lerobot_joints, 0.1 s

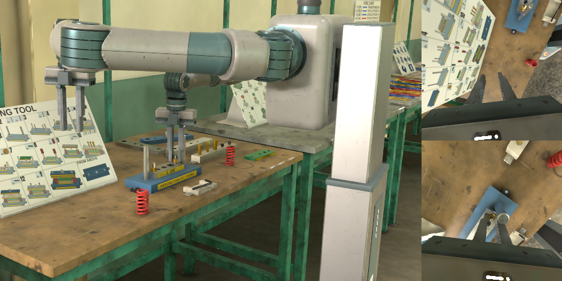R joints 72 25 -89 114 -108 91 -18, 497 -51 66, 0 0 -100, -96 -29 0, 20. L joints 95 51 -92 100 93 -91 -25, 614 324 229, 0 0 -100, -96 -28 0, 37. Torso joints 740. Base. Camera -402 1490 579, 43 -87 -24, -89 -45 3
{"right_j1.pos": 71.9, "right_j2.pos": 24.6, "right_j3.pos": -88.5, "right_j4.pos": 113.6, "right_j5.pos": -107.8, "right_j6.pos": 91.0, "right_j7.pos": -18.1, "right_grip.pos": 15, "left_j1.pos": 95.0, "left_j2.pos": 51.3, "left_j3.pos": -91.8, "left_j4.pos": 100.2, "left_j5.pos": 93.0, "left_j6.pos": -91.5, "left_j7.pos": -24.6, "left_grip.pos": 29, "t1.pos": 740.2, "forward.pos": 0.0, "left.pos": 0.0, "turn_left.pos": 0.0}

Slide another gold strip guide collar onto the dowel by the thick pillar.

{"right_j1.pos": 71.5, "right_j2.pos": 24.6, "right_j3.pos": -88.8, "right_j4.pos": 113.4, "right_j5.pos": -108.3, "right_j6.pos": 90.7, "right_j7.pos": -18.2, "right_grip.pos": 0, "left_j1.pos": 95.0, "left_j2.pos": 51.3, "left_j3.pos": -91.8, "left_j4.pos": 100.2, "left_j5.pos": 93.0, "left_j6.pos": -91.5, "left_j7.pos": -24.6, "left_grip.pos": 29, "t1.pos": 740.2, "forward.pos": 0.0, "left.pos": 0.0, "turn_left.pos": 0.0}
